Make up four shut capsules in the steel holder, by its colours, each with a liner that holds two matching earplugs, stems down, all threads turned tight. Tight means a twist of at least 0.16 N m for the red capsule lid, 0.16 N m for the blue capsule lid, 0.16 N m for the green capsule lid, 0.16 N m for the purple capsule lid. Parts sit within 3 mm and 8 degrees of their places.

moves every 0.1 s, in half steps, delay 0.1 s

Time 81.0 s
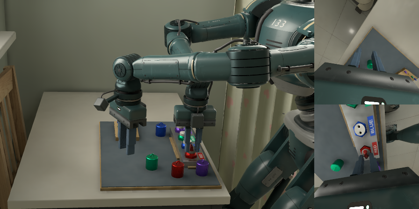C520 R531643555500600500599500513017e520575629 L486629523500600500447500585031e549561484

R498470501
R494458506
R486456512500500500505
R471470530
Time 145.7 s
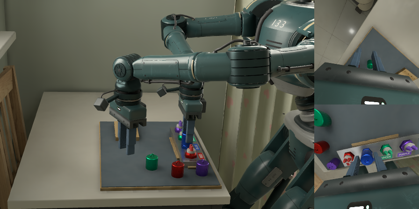C520 R528642572499600500475500597041e517573646 L486629523500600500447500585031e549561484

R500500500501386497500
R500500500499386498500
R500500500500388500500
R500500500500396500475
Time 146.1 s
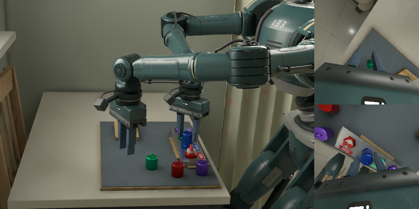C520 R529642572500600500413500549041e517571646 L486629523500600500447500585031e549561484

R500500500500434500500
R500500500500482500500
R500500500500542500500
R500500500500588500500
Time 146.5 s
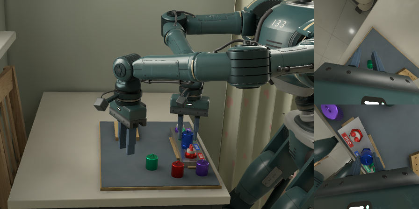C520 R529642572500600500403500523033e517570645 L486629523500600500447500585031e549561484

R500500500500612500500
R500500500500616500500
R500500500500614500500
R500502500500614500500
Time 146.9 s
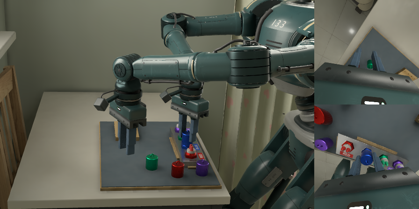C520 R528642572500600500450500586033e517573646 L486629523500600500447500585031e549561484

R500502500500614500500
R500500500500616500500
R500500500500614500500
R500502500500616500500
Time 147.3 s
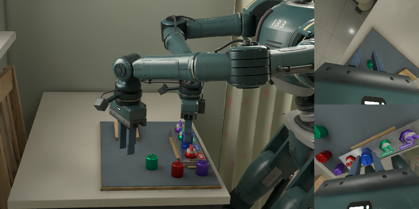C520 R528642572500600500519500598033e517575647 L486630523500600500447500585031e549561484

R502502499501614502500e501506497
R502500499501614502500
R500500500500616500500
R499502498500614500500
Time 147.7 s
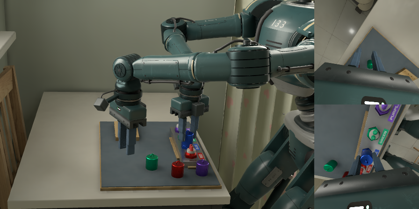C520 R528642573499600500585500553033e517576647 L486630523500600500447500585031e549561484

R499502498500614500500
R499502498500614500500
R499502498498616501500
R499502498499616503500
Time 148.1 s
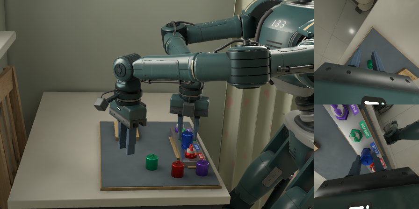C520 R529642573500600500597500474033e518580647 L486629523500600500447500585031e549561484

R499502498501616502500
R499502498500614500500
R499502498498614501500
R499502498498616501500
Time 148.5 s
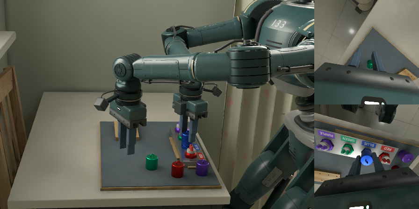C520 R529642573500600500547500412033e519584647 L486629523500600500447500585031e549561484

R499500498501616502500
R499500498500616500500
R499500498500614500500
R499500498498614501500
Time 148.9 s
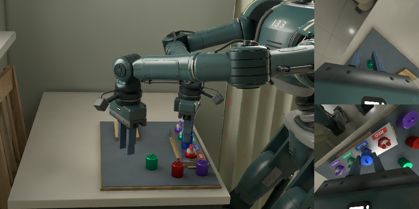C520 R529642573500600500466500406033e520588648 L486630523500600500447500585031e549561484

R499500498499614503500
R499500498501606502500
R497500499500568500500
R497500499498528501500
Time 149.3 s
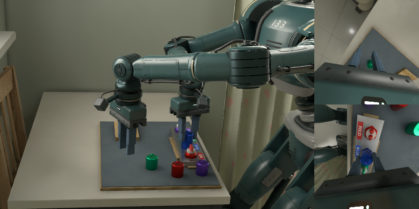C520 R529642572500600501410501456033e522593647 L486629523500600500447500585031e549561484

R499500498498506501500
hold
R499500498500498500510
R499500498500496500508
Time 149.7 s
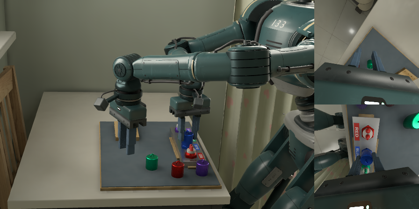C520 R529642572500600500408500461033e522594647 L486629523500600500447500585031e549561484

R499500498498488501500
R500500500498452501500
R499500503500412500500
R500500500500390500500
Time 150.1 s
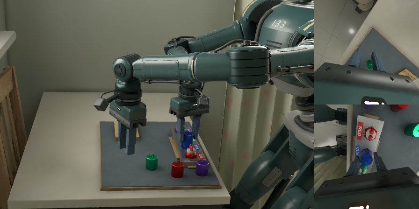C520 R528642572500600500419500441041e522593648 L486629523500600500447500585031e549561484

R500502500500386500500
R500500500500384500500
R501500502500386500500
R500500500500384500500
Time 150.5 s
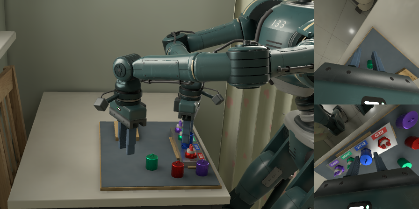C520 R528642572500600500488500401041e520588648 L486629523500600500447500585031e549561484

R500500500500386500500
R500500500499386498500
R500500500501386497500
R500500500500386500500
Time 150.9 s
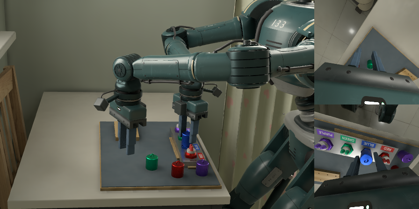C520 R528642572500600500564500424041e519584648 L486629523500600500447500585031e549561484

R500500500500386500500
R500500500500384500500
R500500500499384498500
R500500500499386498500
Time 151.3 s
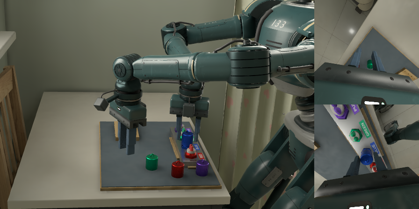C520 R528642572500600500600500495041e518580647 L486629523500600500447500585031e549561484

R500500500500386500500
R500498500500386500500
R500500500499386498500
R500500500499386498500
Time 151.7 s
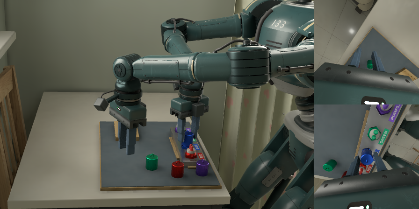C520 R529642572500600500571500570041e518577646 L486629523500600500447500585031e549561484

R498500501500386500500
R500500500500386500500
R501500502499386498500
R501500502499384498500
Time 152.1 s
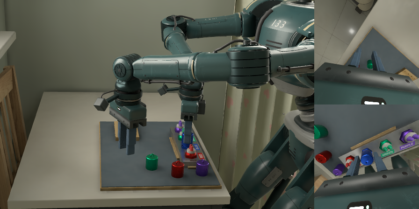C520 R528642572500600500498500600041e517574646 L486629523500600500447500585031e549561484

R500500500500386500500
R500500500500386500500
R500500500500386500500
R500500500500386500500
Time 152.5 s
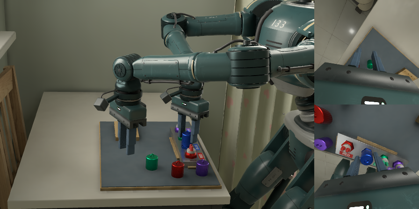C520 R528642572500600500425500567041e517572646 L486629523500600500447500585031e549561484

R500500500500392500475
R500500500499432498500
R500500500500482500500
R500500500500542500500
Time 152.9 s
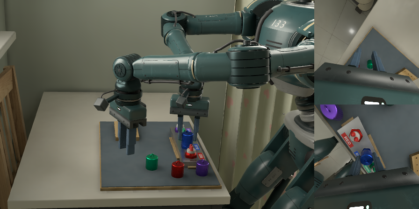C520 R529642572500600500401500512033e517570645 L486629523500600500447500585031e549561484

R500500500500588500500
R500500500500612500500e501504497
R500500500500616500500
R500500500500614500500
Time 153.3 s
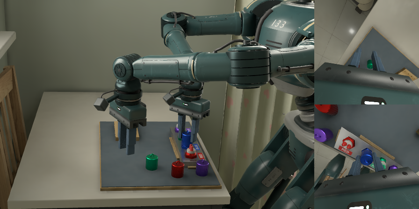C520 R529642572500600500434500575033e517571646 L486629523500600500447500585031e549561484

R500500500500614500500
R500500500500616500500
R500500500501616502500
R500500500501614502500
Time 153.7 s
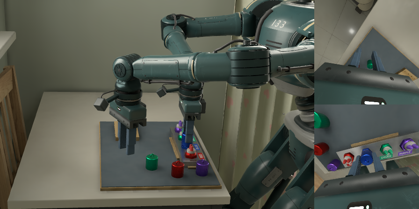C520 R529642572500600500509500600033e517574646 L486629523500600500447500585031e549561484

R499500498500614500500
R499500498500614500500
R500500500500614500500
R500500500501616502500
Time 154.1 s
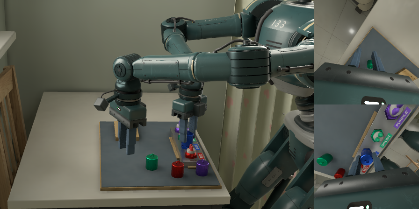C520 R529642572500600500573500569033e517576646 L486629523500600500447500585031e549561484

R500500500501616502500
R499500498500616500500
R500500500498616501500
R500500500501614502500
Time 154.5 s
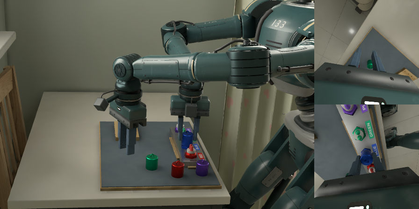C520 R529642572501600500600499493033e518579647 L486629523500600500447500585031e549561484

R499500498501614502500
R499500498500614500500
R499500498498616501500
R499500498500614500500
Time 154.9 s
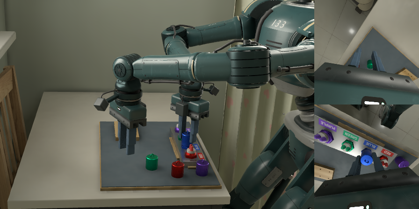C520 R529642572500600500555500416033e519584648 L486629523500600500447500585031e549561484

R499500498501614502500
R499500498501616502500
R499500498499616503500
R499500498498616501500
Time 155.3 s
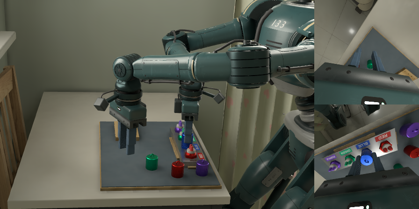C520 R529642572500600501486501401033e520587647 L486629523500600500447500585031e549561484

R499500498498614501500
R499500498498614501500
R499500498498608501500
R499500498500570500500
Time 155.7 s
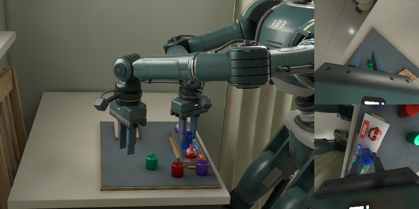C520 R529642573500600500418500443033e522592648 L486629523500600500447500585031e549561484

hold
hold
R499500498498500501500
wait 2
R499500498498496501510
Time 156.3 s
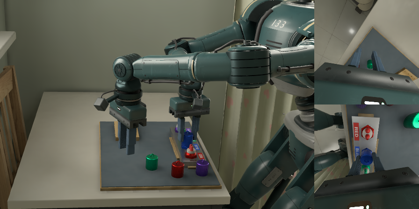C520 R529642573500600500408501461033e523595648 L486629523500600500447500585031e549561484

R499500498498488501508
R500500500500452500500
R502500499500412500500
R500500500500390500500
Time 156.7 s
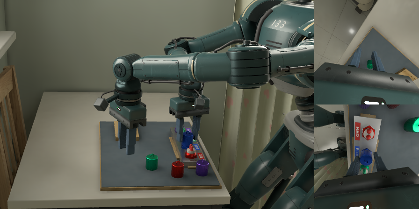C520 R528642572500600500414500449041e522594648 L486630523500600500447500585031e549561484

R500500500500386500500
R501500502500388500500
R500500500500388500500
R500500500499386498500
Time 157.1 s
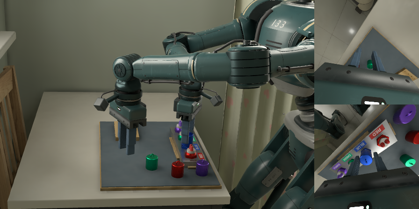C520 R528642572500600500476500403041e520589648 L486629523500600500447500585031e549561484

R500500500499386498500
R500500500500386500500
R500500500500388500500
R500500500500388500500
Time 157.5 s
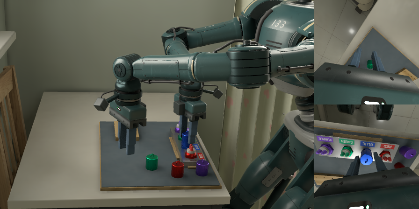C520 R528642572500600500554500416041e519584648 L486629523500600500447500585031e549561484

R500500500500388500500
R500500500500388500500
R500500500499388498500
R500500500499388498500
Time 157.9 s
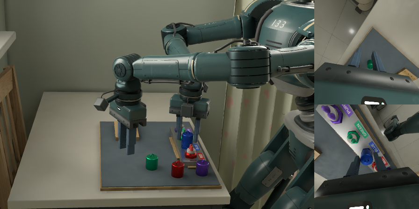C520 R528643572500600500600500491041e518580647 L486629523500600500447500585031e549561484

R500500500500386500500
R500500500500386500500
R500500500500386500500
R500500500499388498500
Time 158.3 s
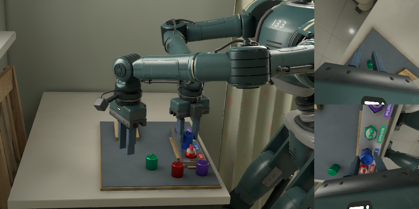C520 R528643572500600500575500566041e517576646 L486629523500600500447500585031e549561484

R501500502499388498500
R500500500500388500500
R500500500500394500475
R500500500500432500500
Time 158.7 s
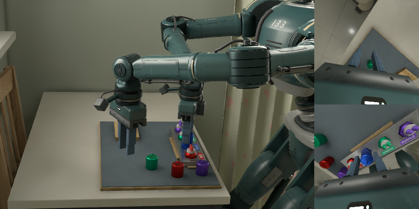C520 R529643572500600500504500600040e517574646 L486629523500600500447500585031e549561484

R500500500500482500500
R500500500500538500500
R500500500500580500500
R500500500500602500500e501506502
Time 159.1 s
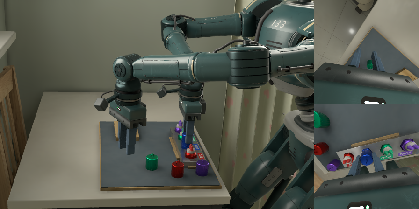C520 R529643572500600500503500600033e517575646 L486629523500600500447500585031e549561484

R500500500500606500500
R500500500500606500500
R500500500500604500500
R500500500500604500500
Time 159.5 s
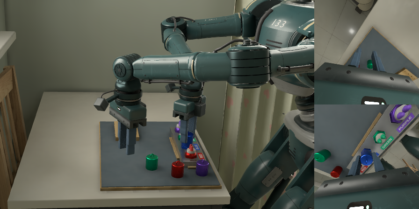C520 R529643572500600500564500577033e517576647 L486629523500600500447500585031e549561484

R500500500500604500500
R500500500500604500500
R500500500500602500500
R500500500500590500500
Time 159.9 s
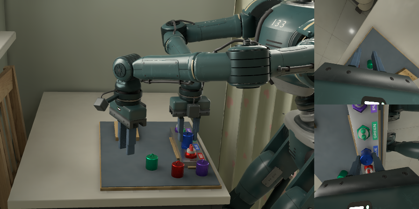C520 R528643572500600500600500504033e518580647 L486630523500600500447500585031e549561484

R500500500500576500500
R500500500500562500500
R499500498500550500500
R499500498500530500500
